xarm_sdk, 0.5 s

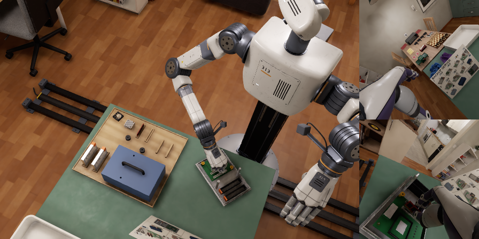R 345 -36 54, 5 9 -99, 26 96 10, 0, tips 19 41 123, 24 56 126, 7 52 124, -11 43 56, -22 42 51. L 522 259 603, 0 0 -100, -100 0 0, 96, tips 15 12 123, 21 -106 124, 4 -106 125, -13 -107 122, -28 -104 102. Base. Camera 954 171 1487, -42 -30 -86, -62 79 3
right.set_servo_cartesian([344.8, -35.9, 53.7, 174.4, 1.6, 164.4])
right.set_gripper_position(0)
right.move_thumb(18.6, 41.1, 123.4)
right.move_index(23.7, 56.0, 125.8)
right.move_middle(7.0, 52.1, 123.8)
right.move_ring(-10.5, 42.8, 55.5)
right.move_little(-22.1, 42.0, 50.6)
left.set_servo_cartesian([522.0, 259.4, 602.6, 180.0, 0.0, -90.0])
left.set_gripper_position(850)
left.move_thumb(15.1, 12.0, 123.1)
left.move_index(21.1, -105.7, 124.2)
left.move_middle(4.0, -106.2, 125.3)
left.move_ring(-12.5, -106.9, 121.5)
left.move_little(-28.1, -104.4, 102.2)
base.move(0.0, 0.0, 0.0)

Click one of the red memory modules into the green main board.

right.set_servo_cartesian([347.4, -36.9, 42.9, 173.3, 1.7, 165.9])
right.move_thumb(18.3, 41.2, 123.6)
right.move_index(23.1, 55.5, 126.3)
right.move_middle(5.8, 50.9, 123.8)
right.move_ring(-10.7, 43.0, 55.4)
right.move_little(-21.7, 42.0, 50.4)
left.set_servo_cartesian([522.1, 259.1, 602.6, 180.0, 0.0, -90.0])
base.move(-0.1, 0.1, 0.0)
